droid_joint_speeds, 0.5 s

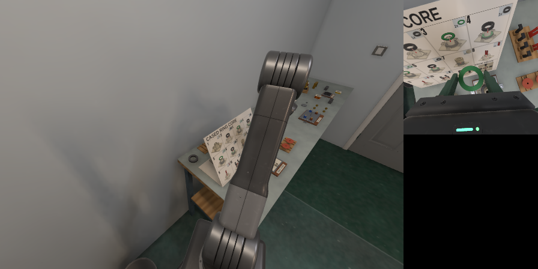R joints 7 46 69 26 55 106, 671 -51 218, 24 33 -91, 81 -59 0, 61. Torso joints 538. Base. Camera -87 27 789, 72 25 -64, 32 -95 0

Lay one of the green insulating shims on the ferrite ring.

[0.22, 0.28, 0.01, 0.01, -0.40, 0.25, 0.55, 0.000, 0.000, 0.000, 0.000]
